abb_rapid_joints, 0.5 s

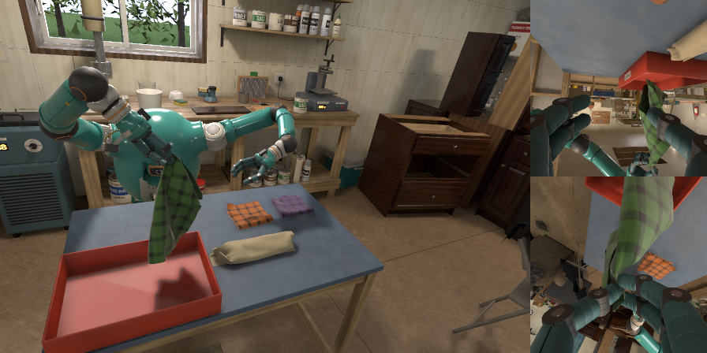R joints 145 48 -69 44 127 -92 -169, 626 -31 361, 8 65 -76, -85 -36 -39, 0, tips 0 -6 143, 12 6 145, -12 7 145. L joints 93 119 -64 117 -6 54 7, 442 241 185, 19 -88 -43, 98 21 0, 62, tips 0 40 145, 12 -39 147, -12 -39 147. Torso joints 321. Base. Camera 1330 -113 689, -79 40 -46, 40 91 11
T_ROB_R: MoveAbsJ [144.9,47.7,-69.2,44.1,126.9,-92.2,-168.6], vmax, fine, tool0;
T_ROB_R: g_MoveTo 0.0;
T_ROB_R: Set_thumb [0.0,-5.7,142.6];
T_ROB_R: Set_index [11.5,6.4,144.9];
T_ROB_R: Set_middle [-11.5,7.2,145.0];
T_ROB_L: MoveAbsJ [93.4,119.5,-64.4,117.2,-6.5,53.9,7.2], vmax, fine, tool0;
T_ROB_L: g_MoveTo 61.8;
T_ROB_L: Set_thumb [0.0,40.2,145.3];
T_ROB_L: Set_index [11.5,-38.7,146.9];
T_ROB_L: Set_middle [-11.5,-38.7,146.9];
Set_torso [320.6];
Set_base [0.0,0.0,0.0];

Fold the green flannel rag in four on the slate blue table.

T_ROB_R: MoveAbsJ [139.5,49.0,-68.8,54.2,125.2,-87.5,-164.3], vmax, fine, tool0;
T_ROB_R: Set_thumb [0.0,9.7,133.8];
T_ROB_R: Set_index [11.5,-7.3,138.2];
T_ROB_R: Set_middle [-11.5,-6.4,138.9];
T_ROB_L: MoveAbsJ [93.1,123.3,-72.4,119.8,-6.4,46.2,2.6], vmax, fine, tool0;
T_ROB_L: g_MoveTo 66.8;
T_ROB_L: Set_thumb [0.0,42.6,145.3];
T_ROB_L: Set_index [11.5,-41.6,146.9];
T_ROB_L: Set_middle [-11.5,-41.6,146.9];
Set_base [0.0,0.2,0.0];
